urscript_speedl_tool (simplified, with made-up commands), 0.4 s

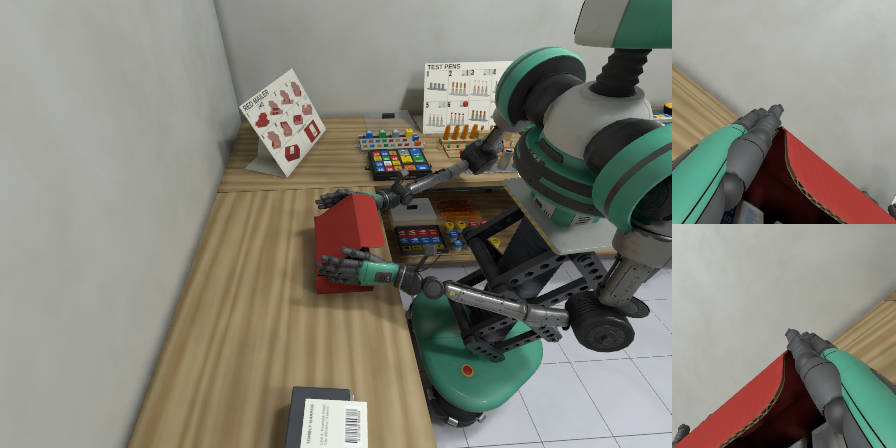R 32 596 644, -40 5 -91, -90 -20 38, 28, tips 52 105 74, 27 143 97, 4 153 102, -17 145 97, -40 123 86. L 33 599 542, -53 7 85, 84 19 51, 29, tips 54 -105 74, 27 -143 97, 5 -153 102, -17 -146 97, -40 -123 85. Base. Camera 713, -1 69 72, 100 1 0

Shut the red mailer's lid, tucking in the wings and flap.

right: speedl(in_tool([-0.022, -0.018, -0.013, 0.12, -0.15, -0.15]), a=5)
right: rq_move(175)
right: set_thumb([0.002, 0.000, 0.001])
right: set_index([0.000, 0.000, 0.000])
right: set_middle([0.000, 0.000, 0.000])
right: set_ring([0.000, 0.000, 0.000])
right: set_little([0.000, 0.000, 0.000])
left: speedl(in_tool([-0.021, 0.018, -0.012, -0.14, -0.17, 0.16]), a=5)
left: rq_move(174)
left: set_thumb([0.003, 0.002, 0.000])
left: set_index([0.000, 0.000, 0.000])
left: set_middle([0.000, 0.000, 0.000])
left: set_ring([0.000, 0.000, 0.000])
left: set_little([0.000, 0.000, 0.000])
set_base([0.000, 0.000, 0.000])
